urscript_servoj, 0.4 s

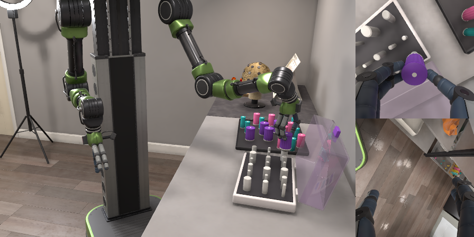R joints 0 -28 125 0 -108 0, 335 -219 32, 49 0 -87, 87 0 49, 126, tips 0 -75 146, 12 74 147, -12 74 147. L joints 18 30 79 -40 -99 -109, 600 460 152, 0 0 -100, -16 99 0, 36, tips 0 27 145, 12 -26 147, -12 -25 147. Torso joints 622. Base. Camera 1507 -439 636, -85 40 -33, 43 90 0
servoj([-0.0035, -0.4817, 2.1842, 0.0051, -1.8813, 0.0070]) # right
rq_move(0) # right
set_thumb([0.000, -0.075, 0.146]) # right
set_index([0.012, 0.074, 0.147]) # right
set_middle([-0.012, 0.074, 0.147]) # right
servoj([0.3066, 0.5230, 1.3873, -0.7038, -1.7357, -1.8991]) # left
rq_move(183) # left
set_thumb([0.000, 0.027, 0.145]) # left
set_index([0.012, -0.026, 0.147]) # left
set_middle([-0.012, -0.025, 0.147]) # left
set_torso([0.622])
set_base([0.000, 0.000, 0.0000])

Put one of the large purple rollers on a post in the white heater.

servoj([0.3062, 0.5146, 1.3571, -0.6959, -1.7065, -1.8718]) # left
rq_move(213) # left
set_thumb([0.000, 0.015, 0.142]) # left
set_index([0.012, -0.014, 0.144]) # left
set_middle([-0.012, -0.014, 0.144]) # left
set_base([0.000, 0.000, -0.0004])
